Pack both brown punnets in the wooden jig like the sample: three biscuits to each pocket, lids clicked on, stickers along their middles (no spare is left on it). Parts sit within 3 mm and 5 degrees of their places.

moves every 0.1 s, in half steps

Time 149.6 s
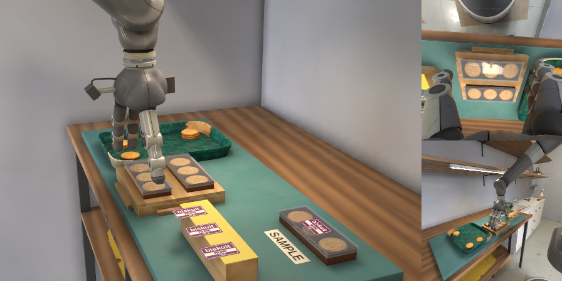C519 R467594493500600500463500593152t500403673i530594676m500594676r470594676e398471447

R500498500
hold
hold
Ri500501500
Ri500506497r500505498
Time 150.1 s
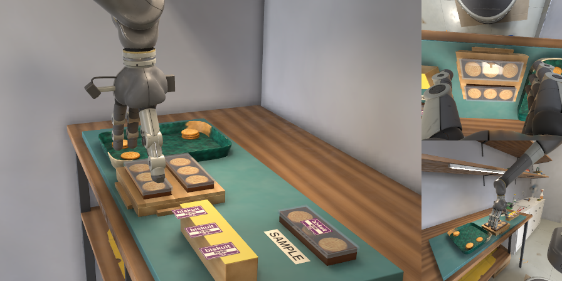C519 R467593493500600500463500593152t500403673i530595676m500594676r470594676e398471447

Rt500502501i500515492m500498501r500513494
Rt500503502i500523487m500497502r500522487
Rt500503502i500517489m500497502
Rt500503502i500515488r500515489
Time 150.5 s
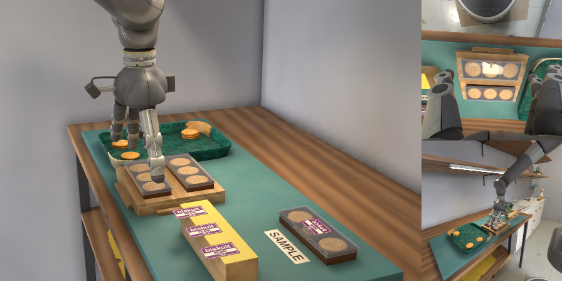C519 R467593493500600500463500593152t500405675i530617664m500592677r470613665e398471447

Rt500502501i500505496r500509493
Rr500506495
Ri500505496r500504497
Rt500504500i500505495m500495500r500503498
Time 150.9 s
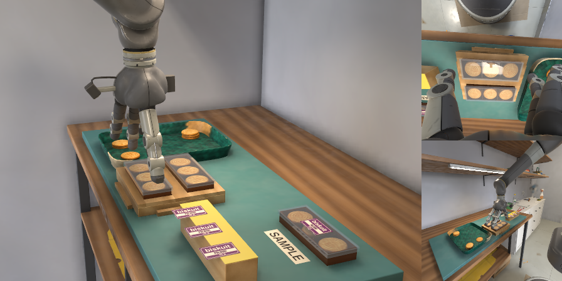C519 R467593493500600500463500593152t500408676i530621660m500591678r470624657e398471447

Rt500512500m500487500
R502500501m500488500
Rt500510499m500489499
R502502501t500508499m500489500
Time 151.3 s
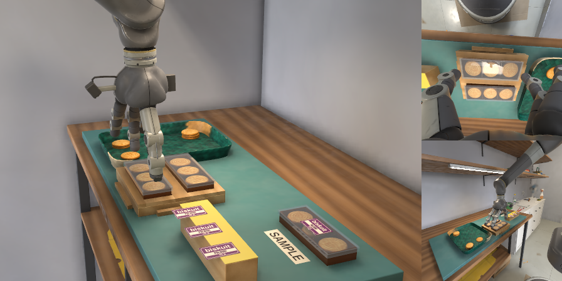C519 R467593493500600500463500593131t500421676i530624657m500575678r470625657e398471447

R502504501t500507500m500488500
R502506501t500507500m500488500
R502508501t500507500m500495500
R502508501t500507500m500495500
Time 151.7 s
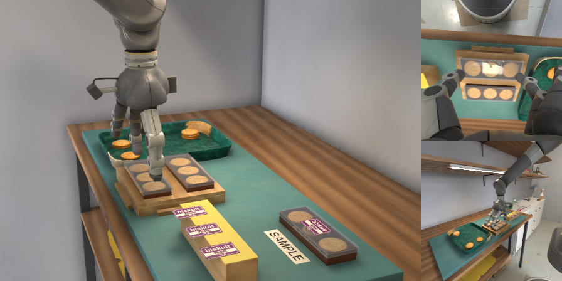C519 R468594493500600500463500593111t500429676i530624657m500563678r470625657e399471447

R502508501t500508499
R500508500t500498500m500497500
R500508500500502500500t500501500i500497503m500492500r500496503
R500508500t500503500i500501500m500499500r500500499
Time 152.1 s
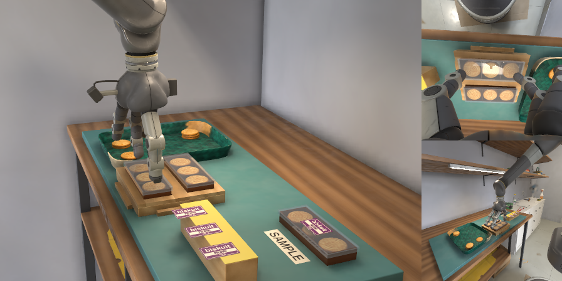C519 R468595493500600500463500593103t500432676i530623658m500557678r470622659e400472447

R500508500t500506500m500502500r500501499
R500508500i500501499
R500512500m500502500
R500518500
